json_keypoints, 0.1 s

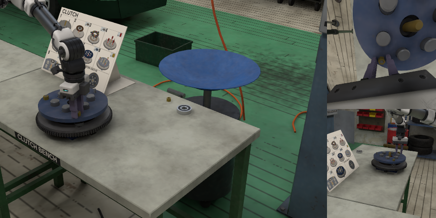R 548 -56 105, 0 0 -100, 82 57 0, 27. Base. Camera 39 -1266 820, 51 71 -48, 82 -57 1
{"arm": {"points": [548.3, -55.9, 224.5, 528.8, -69.2, 104.6, 567.4, -42.7, 104.5]}, "base": [0.0, 0.0, 0.000]}

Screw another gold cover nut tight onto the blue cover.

{"arm": {"points": [549.3, -55.3, 223.5, 527.5, -69.6, 103.5, 570.6, -40.4, 103.5]}, "base": [-0.1, 0.0, 0.000]}
